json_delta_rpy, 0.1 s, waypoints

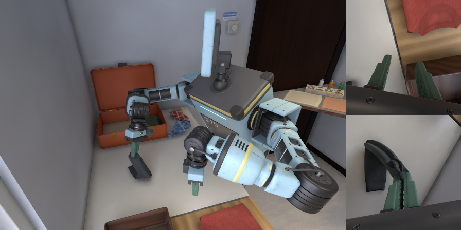R 546 -114 175, 35 13 -93, 87 33 37, 4. L 461 210 199, 0 -2 -100, 72 69 -2, 40. Base. Camera 792 557 773, -50 -71 -50, -81 59 -3

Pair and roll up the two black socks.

{"right": {"position": {"x": -0.5, "y": 0.2, "z": -0.2}, "rotation": {"roll": 0.1, "pitch": 0.0, "yaw": -0.1}, "grip": 0.00}, "left": {"position": {"x": 1.9, "y": -11.2, "z": -3.3}, "rotation": {"roll": 0.4, "pitch": -0.1, "yaw": -0.4}}}
